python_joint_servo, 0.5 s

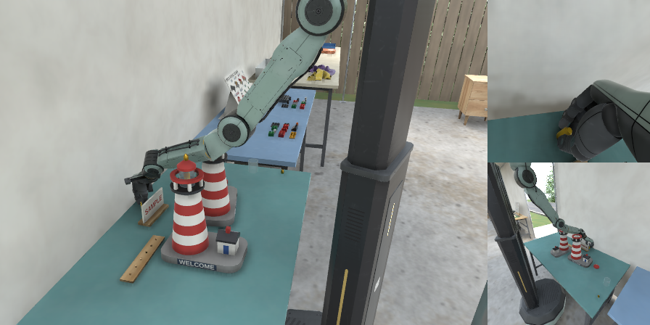R joints -16 28 40 -39 -42 64, 716 111 29, 6 -3 -100, 91 -40 6, 10, tips 20 40 149, 31 68 150, 8 69 150, -13 49 74. Torso joints 761. Base. Camera -344 964 810, 51 -75 -42, -82 -57 1
arm.servo_j([-0.286, 0.485, 0.700, -0.680, -0.728, 1.110])
arm.gripper.move(0.010)
arm.move_thumb(0.020, 0.040, 0.149)
arm.move_index(0.031, 0.068, 0.150)
arm.move_middle(0.008, 0.069, 0.150)
arm.move_ring(-0.013, 0.049, 0.074)
torso.move(0.761)
base.move(0.000, 0.000, 0.000)

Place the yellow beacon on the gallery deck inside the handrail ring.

arm.servo_j([-0.282, 0.435, 0.863, -0.603, -0.815, 1.000])
arm.gripper.move(0.000)
arm.move_thumb(0.020, 0.044, 0.148)
arm.move_index(0.030, 0.066, 0.149)
arm.move_middle(0.008, 0.068, 0.149)
arm.move_ring(-0.013, 0.049, 0.073)
